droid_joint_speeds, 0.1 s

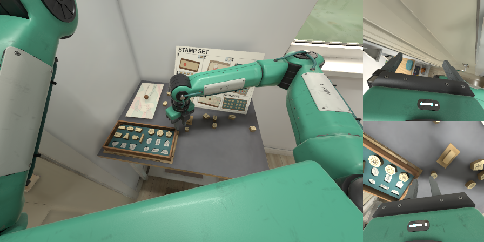R joints 90 33 -98 118 -94 83 -117, 471 -86 66, 0 1 -100, 39 -92 -1, 31. L joints 118 -16 3 80 -141 -113 -74, 238 295 767, -39 76 -52, 68 -15 -72, 110. Torso joints 543. Base. Head -12 52. Camera 128 -17 547, 60 -13 -79, -21 -98 0

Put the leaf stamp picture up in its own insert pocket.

[-0.03, 0.74, -0.01, 0.21, -0.03, 0.03, 0.58, 0.72, -0.01, 0.00, 0.00, 0.02, 0.00, 0.01, 0.00, 0.00, 0.003, 0.000, 0.000, 0.00, 0.00, 0.00]
